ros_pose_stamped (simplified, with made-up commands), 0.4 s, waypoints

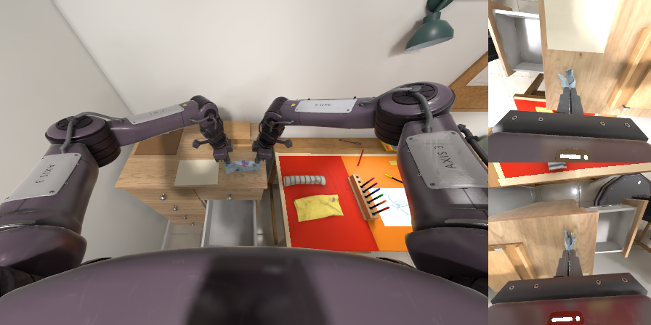R 548 -61 1009, 0 19 -98, -100 0 0, 2. L 546 74 1009, 0 -19 -98, 100 1 -1, 2. Base. Head 0 56. Camera 130 0 1617, 55 0 -83, 0 -100 0
right_pose: {position: {x: 0.5481, y: -0.0610, z: 1.0088}, orientation: {x: -0.704, y: 0.704, z: 0.068, w: 0.069}}
right_gripper: {position: 0.0021}
left_pose: {position: {x: 0.5458, y: 0.0742, z: 1.0087}, orientation: {x: 0.701, y: 0.707, z: -0.068, w: 0.065}}
left_gripper: {position: 0.0019}
base: {forward: 0.0000, left: 0.0000, turn_left: 0.000}
head: {pan: 0.000, tilt: 0.977}

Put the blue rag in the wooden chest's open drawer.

right_pose: {position: {x: 0.4023, y: -0.0149, z: 0.9999}, orientation: {x: -0.706, y: 0.703, z: 0.059, w: 0.055}}
right_gripper: {position: 0.0017}
left_pose: {position: {x: 0.4009, y: 0.1191, z: 0.9993}, orientation: {x: 0.701, y: 0.708, z: -0.058, w: 0.060}}
left_gripper: {position: 0.0000}
base: {forward: -0.0001, left: 0.0000, turn_left: 0.000}
head: {pan: -0.003, tilt: 0.977}
